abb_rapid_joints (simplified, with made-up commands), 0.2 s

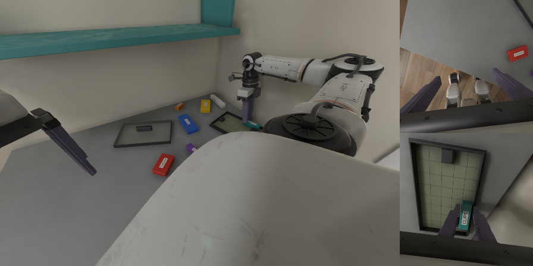R joints 81 113 -88 86 -88 94 -13, 165 -677 39, -17 5 -99, -24 -97 0, 33. L joints 110 7 -80 90 -70 102 -92, 371 -34 224, 0 0 -100, 0 -100 0, 128. Torso joints 333. Base. Head -62 43. Camera 109 -73 458, 35 -65 -68, -88 -47 0
T_ROB_R: MoveAbsJ [80.7,112.6,-87.8,85.8,-88.0,93.6,-12.9], v10, fine, tool0;
T_ROB_R: g_MoveTo 33.1;
T_ROB_L: MoveAbsJ [109.5,6.6,-79.6,90.5,-70.1,101.9,-92.2], v10, fine, tool0;
T_ROB_L: g_MoveTo 128.0;
Set_torso [333.3];
Set_base [0.0,0.0,0.0];
Set_head [-61.8,42.8];

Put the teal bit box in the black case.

T_ROB_R: MoveAbsJ [80.4,111.3,-83.9,85.4,-88.1,96.5,-12.5], v150, fine, tool0;
T_ROB_L: MoveAbsJ [109.5,6.5,-79.6,90.3,-70.1,101.9,-92.3], v10, fine, tool0;
Set_base [-0.2,0.0,0.0];
